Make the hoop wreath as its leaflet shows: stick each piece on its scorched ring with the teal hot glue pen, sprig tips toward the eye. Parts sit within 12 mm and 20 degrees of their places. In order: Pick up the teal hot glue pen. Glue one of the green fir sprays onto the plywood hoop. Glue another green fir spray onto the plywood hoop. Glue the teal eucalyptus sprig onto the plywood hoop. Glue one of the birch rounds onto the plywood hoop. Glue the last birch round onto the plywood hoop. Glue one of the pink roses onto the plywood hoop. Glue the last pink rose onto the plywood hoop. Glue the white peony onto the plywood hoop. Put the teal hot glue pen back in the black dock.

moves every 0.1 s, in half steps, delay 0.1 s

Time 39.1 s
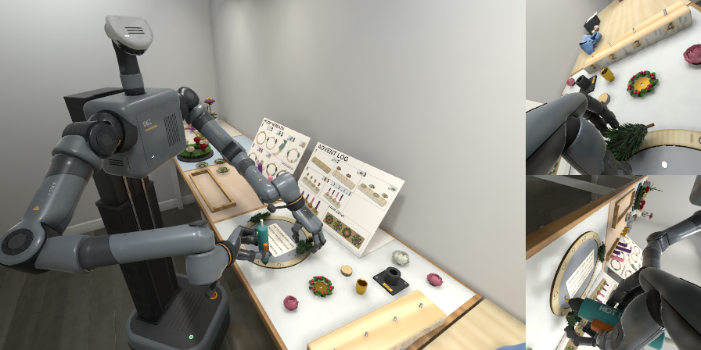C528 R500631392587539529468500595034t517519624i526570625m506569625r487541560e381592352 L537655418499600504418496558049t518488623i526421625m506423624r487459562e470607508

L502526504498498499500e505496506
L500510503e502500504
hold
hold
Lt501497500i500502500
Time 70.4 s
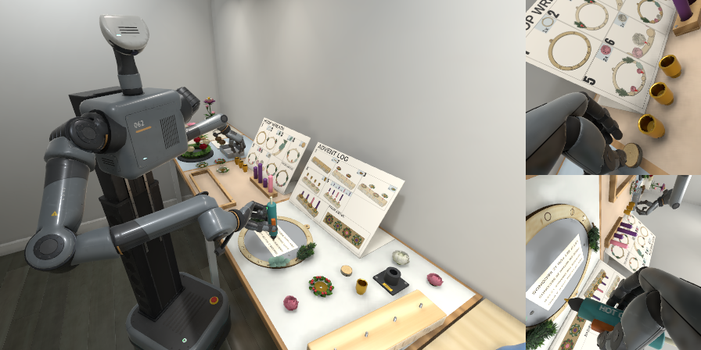C528 R507630420591539513486500599033t517519624i526570625m506569625r487541561e386601359 L461652620502599517400501508014t517470623i524442625m506438625r487460566e382607547

L500472500t500496500i499506500m500505500
L500464500t500496500i500504500m500505500
L498478499t500496500m500505500
Lt500496500m500505500
Lt500496500m500503500
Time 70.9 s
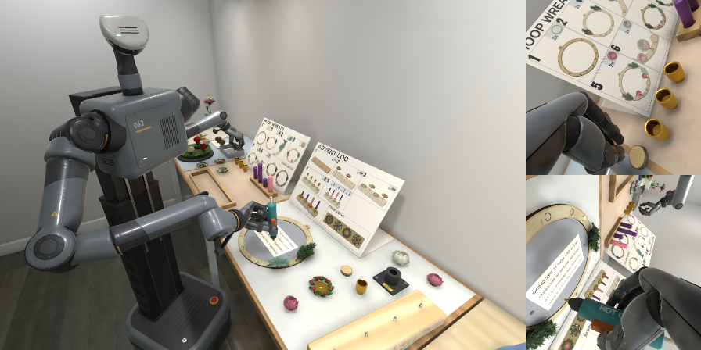C528 R507630420591539513486500599033t517519624i526570625m506569625r487541561e386601359 L461646619502598517400501508001t517464623i524449625m506446625r487460567e381605548

Lt500499500i500496500m500496500
L500504500t500506500i501490500m500490500
L500506503t500512500i501485500m500485500
L500508503497500500500t500516500i502484500m500483500
L499510504t500518500i502482500m500483500
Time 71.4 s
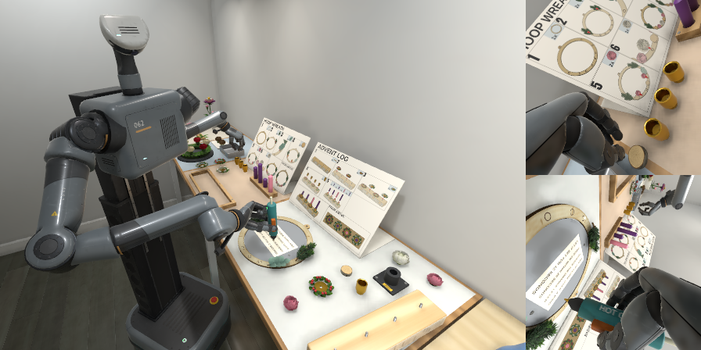C528 R507630420591539513486500599033t517519624i526570625m506569625r487541561e386601359 L461647620502599517400501508012t517467624i525439625m506439625r487460567e381605548

L499510504t500515500i501485500m500485500
L500510503500498500500i501490500m500491500
L500508503497498500500
L500510503t500502500
L500510503
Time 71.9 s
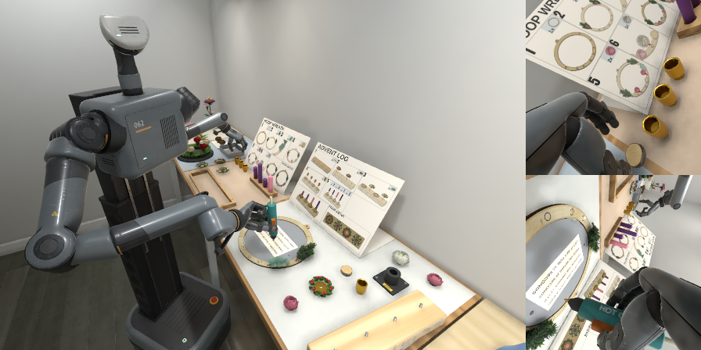C528 R507630420591539513486500599033t517519624i526570625m506569625r487541561e386601359 L461650620501599515400500507052t517487624i527419625m506419625r487460567e382606549

L500510503
L499508504497500500500
L500508503
L500508503
L500510503500498500500
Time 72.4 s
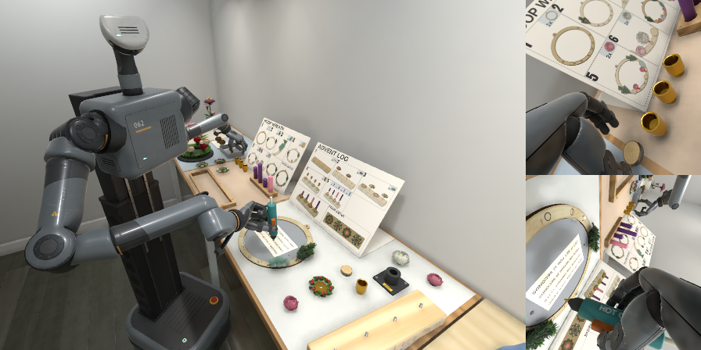C528 R507630420591539513486500599033t517519624i526570625m506569625r487541561e386601359 L461652621501599513400500507053t517488624i527419625m506418625r487460567e383606550

L499510504497498500500
L500510503
L500510503
L500510503
L499520502
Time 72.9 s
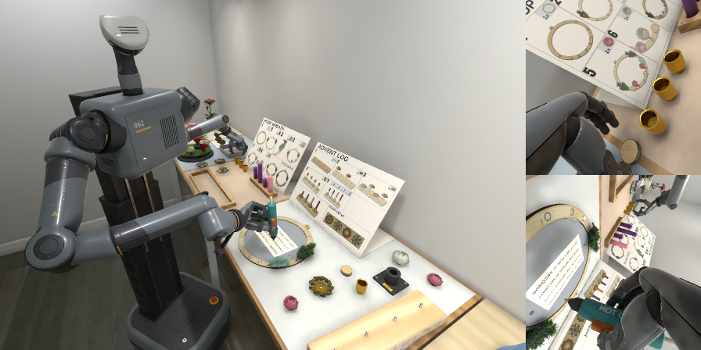C528 R507630420591539513486500599033t517519624i526570625m506569625r487541561e386601359 L462655622501599512400500506053t517488624i527419625m506418625r487460567e384606551

L499534502
L499538502
L500532500
L500520500
hold
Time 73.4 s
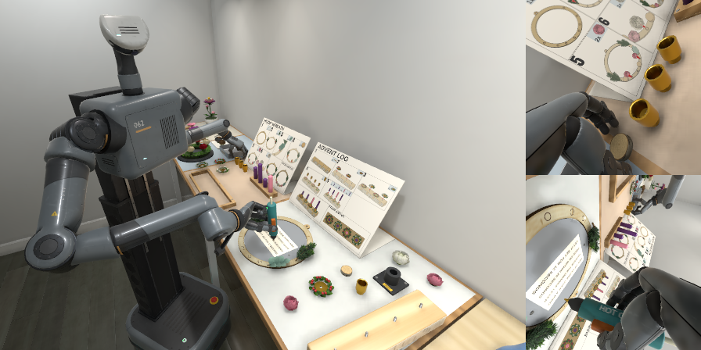C528 R507630420591539513486500599033t517519624i526570625m506569625r487541561e386600359 L462663622501599512400500506053t517488624i527419625m506418625r487460567e386608550

L498504499499500502500
L500504500
Lt500498500i500501500m500502500
Lt500494500i500505500m500505500
Lm500505500
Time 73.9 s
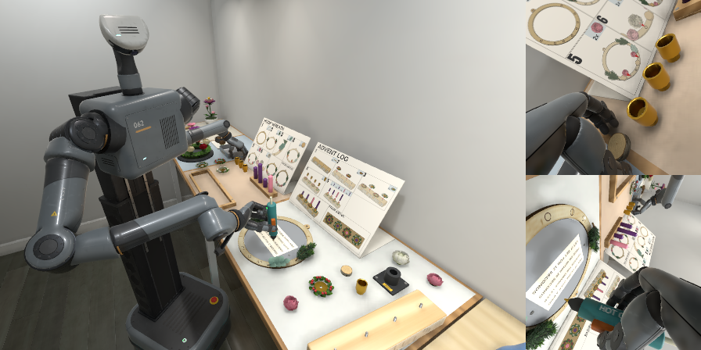C528 R507630420591539513486500599033t517519624i526570625m506569625r487541561e386600359 L462663622501599511400500506052t517488624i527419625m506419625r487460567e386608550

Lt500495500m500505500
Lt500496500i500505500m500505500
Lt500496500m500505500
Lt500496500i499505500m500505500
Lt500496500i499505500m500505500
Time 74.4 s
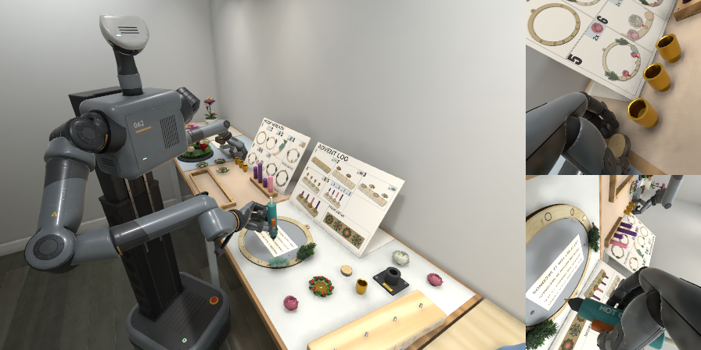C528 R507630420591539513486500599033t517519624i526570625m506569625r487541561e386601359 L462663622501599511400500506039t517480624i526422625m506427625r487460567e386608550

Lt500496500i499506500m500505500
Lt500501500i499506500m500502500
Li499507500m500500499
Li499507500
Li499508499
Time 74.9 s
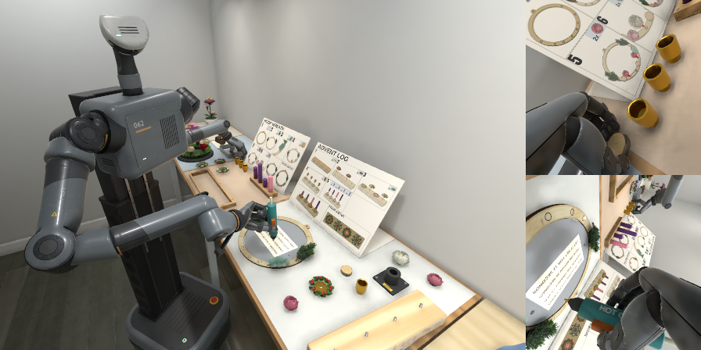C528 R507630420591539513486500599033t517519624i526570625m506569625r487541561e386601359 L462663622501599511400501506034t517479624i526426625m506431625r487460567e386608550

Li499509499
Lm500499501
Lt500498500i500502500
Lt500494499i500502499m500501500r500500498
L497488500r500500497
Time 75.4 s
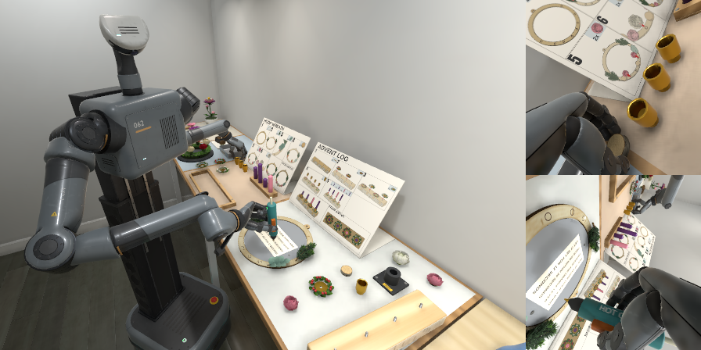C528 R507630420591539513486500599033t517519624i526570625m506569625r487541561e386601359 L462663622501599511400500506032t517480624i525432625m506430625r487460567e386608550

L497466500i500503499m500503499r500500497
L499450502r500500497
L500446500
L500462500r500499498
hold
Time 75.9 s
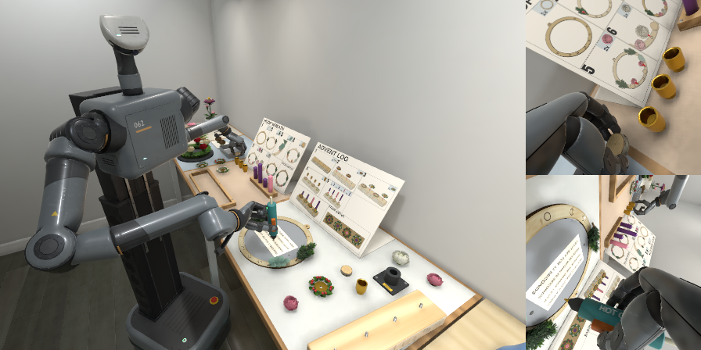C528 R507630420591539513486500599033t517519624i526570625m506569625r487541561e386601359 L461654622500599511400500506030t517478623i525432625m506431624r487460562e384606551

L500498500
hold
hold
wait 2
L501502498
hold
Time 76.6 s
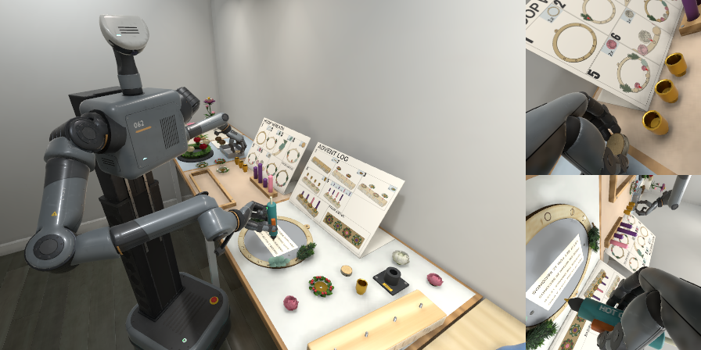C528 R507630420591539513486500599033t517519624i526570625m506569625r487541561e386600359 L461652622500599511400500506030t517478623i525432625m506431624r487459561e384605552

hold
hold
L506480489500506500500
L515460474499514502500
L523444452498526503500
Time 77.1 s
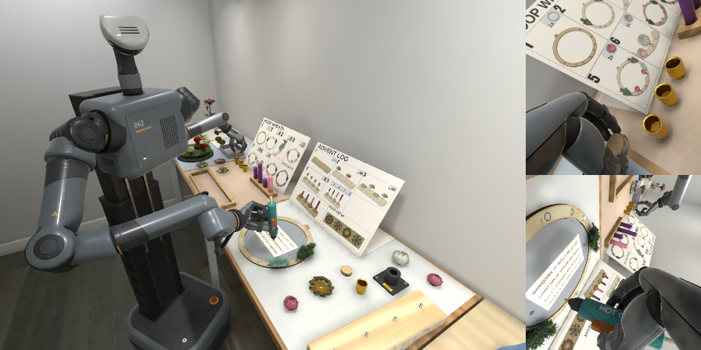C528 R507630420591539513486500599033t517519624i526570625m506569625r487541561e386601359 L463650620501599511400500509030t517478623i525432625m506431624r487459561e383605552

L530434433496538505500
L534430413495550506500
L537432400495558506500e506480529
L537438393495562506500e515484531
L535444389495564506500
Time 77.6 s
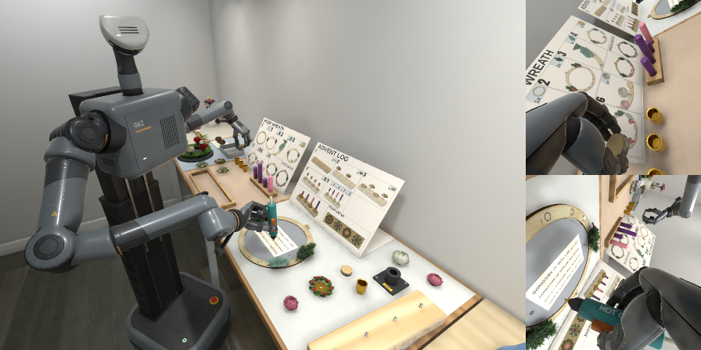C528 R507630420591539513486500599033t517519624i526570625m506569625r487541561e386600359 L471632599500600509413496549030t517478623i525432625m506431624r487459561e382600557

L533452382492566507500
L532458379492568507500
L528464379494568505500t502496500
L528470376492570504500
L526478372492572504500
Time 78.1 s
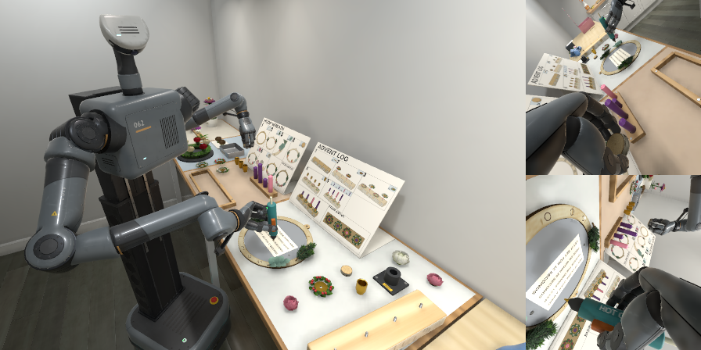C528 R507630420591539513486500599033t517519624i526570625m506569625r487541561e386600359 L479621568500600505458495591030t517478624i525432625m506431624r487459561e390596567

L523484372493572502500e570474550
L519490370493572502500e579466551
L517496370493572502500e593456552
L515504369492574501500t499495499m500501500e612462541
L513512368492572501500
